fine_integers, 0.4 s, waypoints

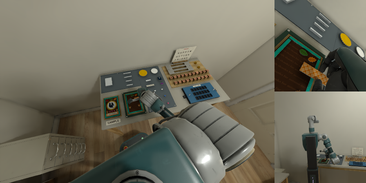R 369 -197 26, 0 0 -100, 96 -26 0, 8, tips 18 29 107, 18 62 108, 6 44 67, -10 41 60, -21 40 55. Base. Head -28 60. Camera 109 -34 666, 44 -23 -87, -46 -89 0
36899,-19712,2551,-24947,-19070,62,842,1823,2934,10728,1828,6175,10825,650,4376,6719,-950,4084,6038,-2086,4003,5481,0,0,0,-4825,10553

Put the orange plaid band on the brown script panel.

31844,-13554,1786,-24708,-19011,343,517,1819,3096,10557,1826,5830,10659,648,4377,6709,-961,4105,6011,-2045,4002,5479,-3,-7,2,-4825,10551
